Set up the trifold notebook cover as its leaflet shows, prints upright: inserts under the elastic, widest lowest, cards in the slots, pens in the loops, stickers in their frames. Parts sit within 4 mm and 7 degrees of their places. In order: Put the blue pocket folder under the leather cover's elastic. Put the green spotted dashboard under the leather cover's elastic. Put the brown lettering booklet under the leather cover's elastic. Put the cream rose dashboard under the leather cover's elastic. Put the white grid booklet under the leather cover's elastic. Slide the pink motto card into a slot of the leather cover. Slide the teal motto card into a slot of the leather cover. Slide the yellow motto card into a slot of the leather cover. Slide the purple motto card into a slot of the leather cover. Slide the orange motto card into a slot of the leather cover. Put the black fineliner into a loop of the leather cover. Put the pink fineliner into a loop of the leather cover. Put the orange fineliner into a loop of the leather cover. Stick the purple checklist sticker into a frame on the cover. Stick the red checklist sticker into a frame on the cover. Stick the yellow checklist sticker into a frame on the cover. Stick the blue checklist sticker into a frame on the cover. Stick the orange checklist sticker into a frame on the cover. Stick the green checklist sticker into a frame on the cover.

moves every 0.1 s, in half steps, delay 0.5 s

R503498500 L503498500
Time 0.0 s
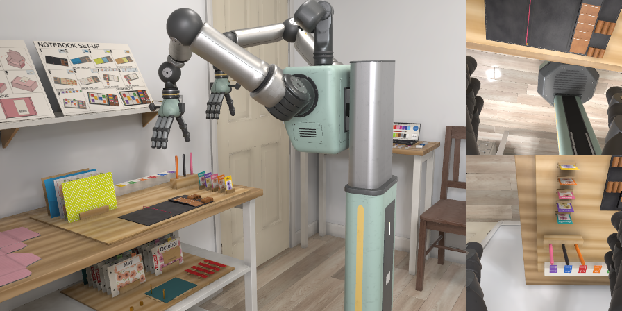C511 R489543721500600500444500417126t500425645i523574647m500574647r477574647e564460729 L446557637499600500555500583126t500576645i523426647m500426647r477426647e469469567

hold
R501502498
R501506496499498502500
R498508493496498502500
R497512492493498502500
R494516489492496503500
R491518487492494503500e489526519
R489520485489494504500e486532522
R489524482488496505500e489534525
R487526481486496507500e491536526
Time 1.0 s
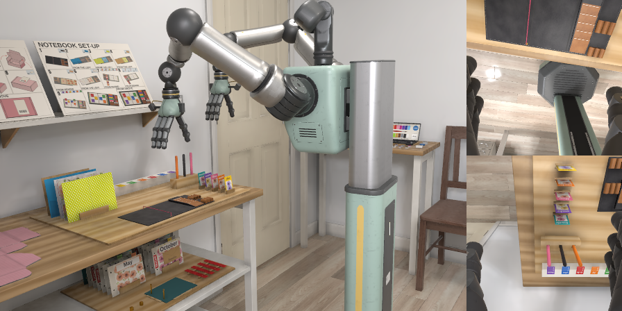C511 R488545720499600497445497416126t500425645i523574647m500574647r477574647e564462730 L446557637499600500555500583126t500576645i523426647m500426647r477426647e469469567

R486528480486494507500e489542528
R484530478483494507500e488548529
R483530477482496508500e491552532
R481530479481498510500e495554533
R483530480481500510500e498558533
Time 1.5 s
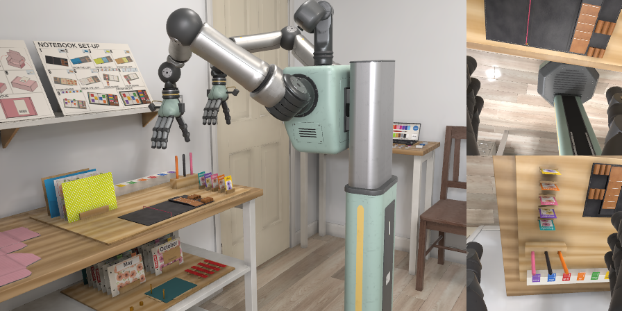C511 R484552715496599486449486415126t500425645i523574647m500574647r477574647e562470737 L446557637499600500555500583126t500576645i523426647m500426647r477426647e469469567

R482530481480500511500e500564534
R481530486478502513500e502568534
R481530489478504513500e508570533
R481528494478506513500e511572530
R480528499478508516500e516574530
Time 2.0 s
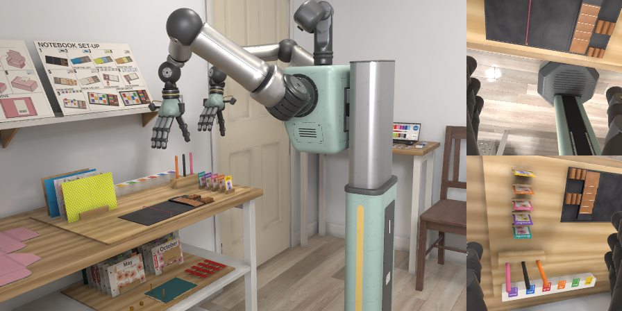C511 R479560710490595472454470416126t500425645i523574647m500574647r477574647e561480743 L446557637499600500555500583126t500576645i523426647m500426647r477426647e469469567

R481528507478512516500e523580531
R484530515478514516500e527582526
R486532525480516514500e530582521
R488532535483520514500e535582520
R490534545483524514500e542576518
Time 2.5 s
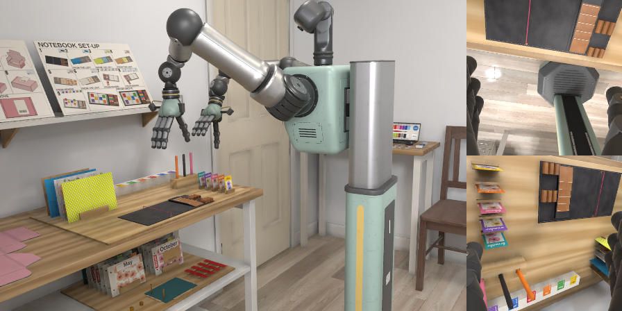C511 R472569707476585453456447427126t500425645i523574647m500574647r477574647e564502754 L446557637499600500555500583126t500576645i523426647m500426647r477426647e469469567

R494534540484524513500e539574513
R491526508482522511500e529574504
R483506456477516509500e508576491
R475488422472514508500e494580482
R475474415469516508500e494582476
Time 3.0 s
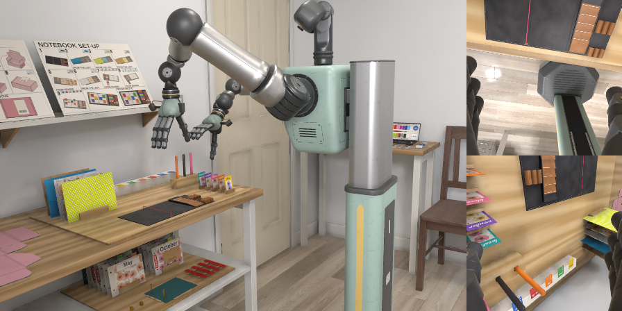C511 R467578714457571445453430446126t500425645i523574647m500574647r477574647e574524761 L446557637499600500555500583126t500576645i523426647m500426647r477426647e469469567

R480468425468518507500e499584473
R484462442465520507500e505582470
R488460458464524505500e513582466
R494462474462526504500e517582462
R497468485459528502500e524584457
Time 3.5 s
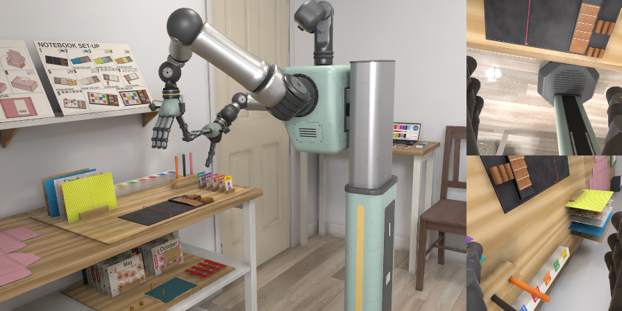C511 R461579704442554439452417472126t500425645i523574647m500574647r477574647e577545758 L446557637499600500555500583126t500576645i523426647m500426647r477426647e469469567

R501472498459530499500e526580454
R507476514457530497500e532576451
R512480532456534496500e539574446
R518486547457536495500e543568444
R521494558460536494500e547560443
